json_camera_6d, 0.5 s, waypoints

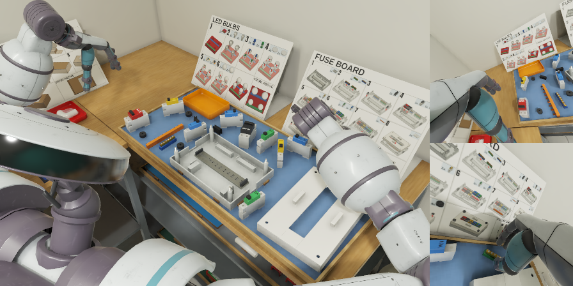R 378 57 1064, 13 74 66, 95 -29 14, 30, tips 22 32 153, 34 82 155, 9 83 155. L -367 -220 1156, 6 76 65, -46 60 -66, 119, tips 21 13 152, 30 -130 154, 6 -130 154. Camera 824, -6 -76 -65
{"right": {"position": [0.378, 0.057, 1.064], "rotation": [-0.293, -0.608, 0.738, 0.948, -0.287, 0.140], "gripper": 0.030, "thumb": [0.022, 0.032, 0.153], "index": [0.034, 0.082, 0.155], "middle": [0.009, 0.083, 0.155]}, "left": {"position": [-0.367, -0.220, 1.156], "rotation": [0.887, 0.260, -0.381, -0.458, 0.598, -0.658], "gripper": 0.119, "thumb": [0.021, 0.013, 0.152], "index": [0.030, -0.130, 0.154], "middle": [0.006, -0.130, 0.154]}}

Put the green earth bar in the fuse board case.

{"right": {"position": [0.379, 0.061, 1.068], "rotation": [-0.291, -0.607, 0.739, 0.948, -0.287, 0.138], "gripper": 0.027, "thumb": [0.022, 0.034, 0.153], "index": [0.034, 0.082, 0.154], "middle": [0.009, 0.082, 0.154]}, "left": {"position": [-0.367, -0.220, 1.156], "rotation": [0.887, 0.260, -0.381, -0.458, 0.597, -0.658], "gripper": 0.119, "thumb": [0.021, 0.013, 0.152], "index": [0.030, -0.130, 0.154], "middle": [0.006, -0.130, 0.154]}}
